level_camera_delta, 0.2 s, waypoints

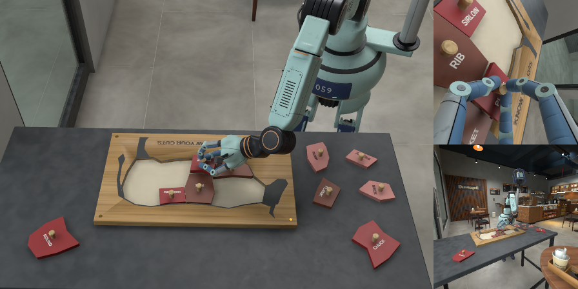R -36 1143 984, -78 57 24, -1 -40 92, 11, tips 0 -17 146, 8 4 143, -12 7 147. Base. Camera 1194, 0 74 67, 100 0 0

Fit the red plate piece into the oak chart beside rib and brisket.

R500501500500500500489t500507497i500500500m505492496 B500500500
